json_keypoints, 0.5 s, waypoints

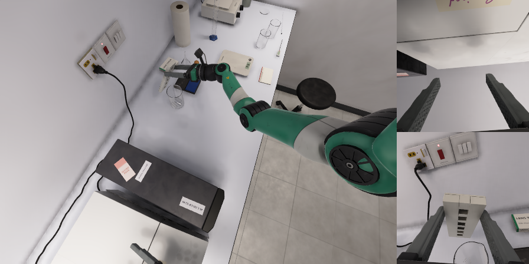R 529 -487 255, 97 7 -25, -1 -95 -32, 59. L 334 200 275, 89 0 -46, 0 100 0, 80. Base. Camera 221 -52 812, 13 -34 -93, -93 -37 0
{"right": {"points": [413.2, -495.4, 284.9, 529.6, -449.2, 267.6, 528.6, -524.4, 242.1]}, "left": {"points": [227.6, 199.6, 330.0, 334.2, 250.0, 275.2, 334.5, 150.0, 275.0]}, "base": [0.0, 0.0, 0.000]}

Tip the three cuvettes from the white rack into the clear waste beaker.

{"right": {"points": [398.2, -494.1, 256.9, 516.1, -452.8, 257.0, 518.8, -519.1, 236.1]}, "left": {"points": [227.8, 199.5, 329.8, 334.4, 249.9, 275.0, 334.7, 149.9, 274.9]}}
